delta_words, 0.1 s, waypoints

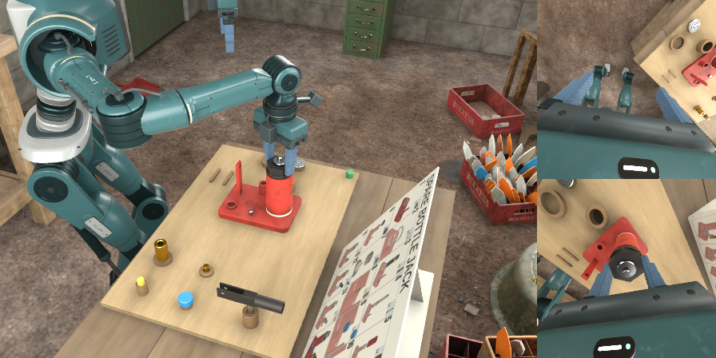R 25 673 926, 0 100 0, 70 0 -71, 49. L -104 542 1285, 0 100 0, 17 0 -99, 110. Base. Camera 828, 0 61 79, 100 0 0

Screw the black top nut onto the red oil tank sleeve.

R right 0 tipaway 0 close 15 L right 0 B500500500
